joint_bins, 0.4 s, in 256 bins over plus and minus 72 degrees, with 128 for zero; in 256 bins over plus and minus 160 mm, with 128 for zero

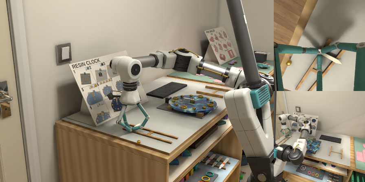R joints 124 -10 -90 70 -76 93 -13, 507 253 833, 0 0 -100, 6 -100 0, 9, tips 0 -9 167, 10 6 168, -11 6 168. Torso joints 122. Base. Camera -286 1205 1418, 59 -75 -30, -78 -62 0

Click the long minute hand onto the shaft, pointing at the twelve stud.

129 128 129 127 129 129 128 0 128 130 127 126 127 127 131 127 126 128 128 128 128
